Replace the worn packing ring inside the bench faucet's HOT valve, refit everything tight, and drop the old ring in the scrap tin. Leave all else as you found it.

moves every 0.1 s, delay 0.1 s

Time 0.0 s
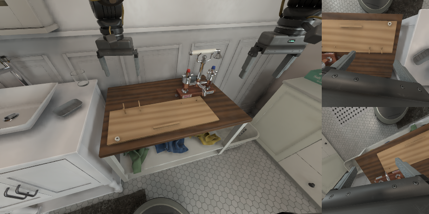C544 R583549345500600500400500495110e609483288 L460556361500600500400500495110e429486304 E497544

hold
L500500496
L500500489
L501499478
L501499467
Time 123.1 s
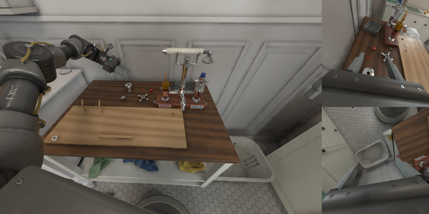C544 R614549313500600500404500527110e619482250 L452577411584554490488500401063e401532343 E516544

L542465476500513500500
L546470474500514500500
L548477472500515500500e525483503
L550482472500514500500e526487504
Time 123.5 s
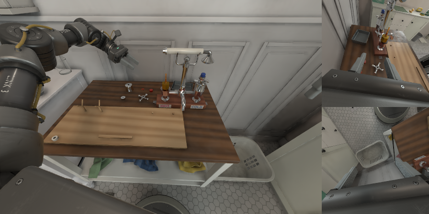C544 R614549313500600500404500527110e620482250 L467565403581554477472500404054e406525343 E516544

L551487471500513500500e524490504
L551491471499512500500
L552494471500512499500
L552497472500511499500
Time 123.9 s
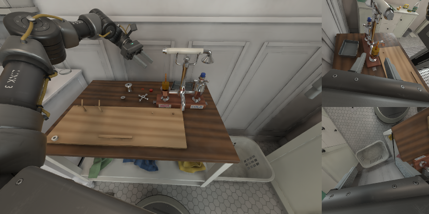C544 R614549313500600500404500527110e619482250 L489559391575554461454500411054e418520345 E516544

L545503475500510500500
L534510480500509500500
L520522488500506500500
L509533495
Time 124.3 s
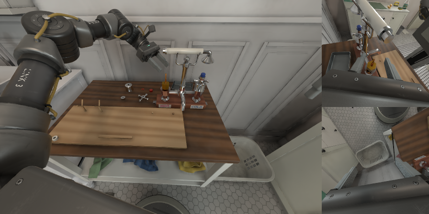C544 R614549313500600500404500527110e619482250 L503560382570554452444500417054e424521346 E516544

L501536499
L499528500
L499516501
L500507500500500500500
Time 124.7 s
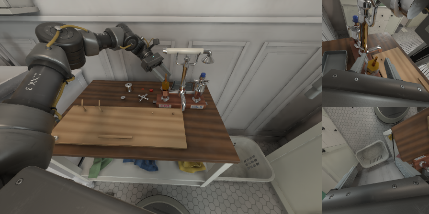C544 R614549313500600500404500527110e620482250 L506573381569553451442500419054e425528348 E516544

hold
hold
hold
L500502500500498500500
L500505500500495500500
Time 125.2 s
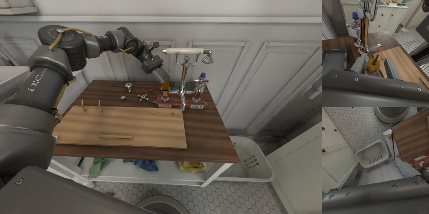C544 R614549313500600500404500527110e620482250 L506574381569553451442500419054e425528348 E516544

L499512500500494500500
L499517501500494500500
L499520501
L500517500
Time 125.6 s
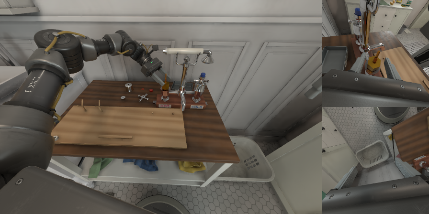C544 R614549313500600500404500527110e620482250 L506578381572553455447500415054e421531348 E516544

L500511500
hold
hold
L500500499500500500467
